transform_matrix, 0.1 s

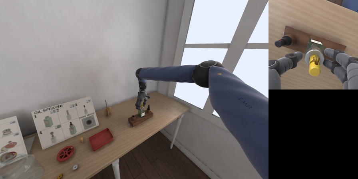R 866 184 160, 0 0 -100, -92 40 0, 52, tips 0 -38 177, 15 37 178, -15 36 178. Base. Camera 146 27 715, 85 28 -44, 31 -95 0
matrix: -0.395 -0.919 0.005 0.866 -0.919 0.395 0.003 0.184 -0.004 -0.003 -1.000 0.160; gripper: 0.052; thumb: 0.000 -0.038 0.177; index: 0.015 0.037 0.178; middle: -0.015 0.036 0.178
base: 0.000 0.000 0.000

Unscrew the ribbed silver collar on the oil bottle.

matrix: -0.758 -0.653 0.005 0.865 -0.653 0.758 -0.007 0.183 0.001 -0.009 -1.000 0.159; thumb: 0.000 -0.039 0.177; middle: -0.015 0.036 0.177
